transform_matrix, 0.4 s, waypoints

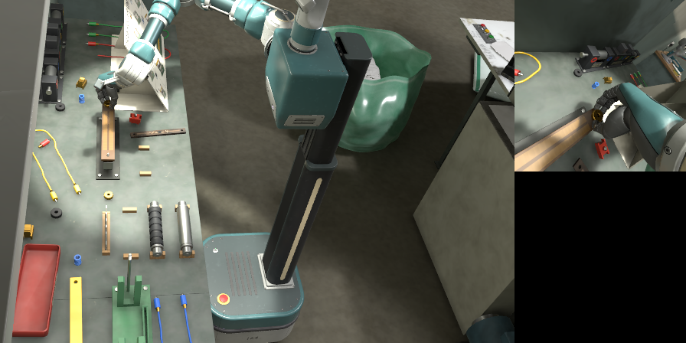R 542 -218 94, 0 0 -100, 53 -85 0, 18, tips 14 30 124, 24 63 125, 6 62 125, -10 41 59, -21 40 53. Base. Camera 574 1259 1389, -25 -65 -72, -97 18 18
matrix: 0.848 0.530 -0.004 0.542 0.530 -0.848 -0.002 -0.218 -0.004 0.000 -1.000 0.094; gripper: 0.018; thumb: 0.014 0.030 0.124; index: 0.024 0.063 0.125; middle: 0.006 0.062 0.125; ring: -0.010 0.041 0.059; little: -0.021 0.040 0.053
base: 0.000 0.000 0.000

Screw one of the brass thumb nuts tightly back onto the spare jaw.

matrix: 0.945 -0.328 -0.015 0.543 -0.328 -0.945 -0.006 -0.219 -0.013 0.010 -1.000 0.094; gripper: 0.003; thumb: 0.017 0.047 0.118; index: 0.023 0.056 0.123; middle: 0.006 0.054 0.121; ring: -0.010 0.041 0.057; little: -0.022 0.042 0.051
base: -0.001 -0.001 -0.001
